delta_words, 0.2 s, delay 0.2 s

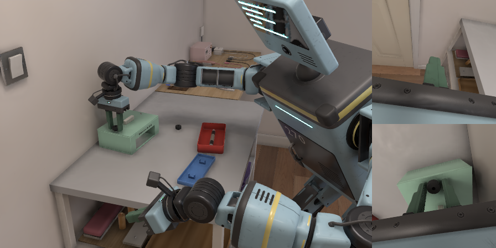R -266 587 1220, 0 100 0, -89 0 45, 32. L -127 559 673, -78 51 36, 42 0 91, 0. Base. Camera 683, 0 43 90, 100 0 0

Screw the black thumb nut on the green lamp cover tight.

R right 0 ccw 51 tipright 1 L right 0 B500500500
